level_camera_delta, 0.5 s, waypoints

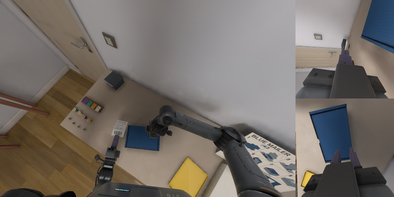R 14 753 66, -21 98 2, 9 0 100, 30. L -203 761 23, 15 20 97, -4 98 -20, 0. Base. Head 5 69. Camera 1799, 0 93 36, 100 0 0

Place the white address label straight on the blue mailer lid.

R500500500500500500500 L592517447503492498499 E501500
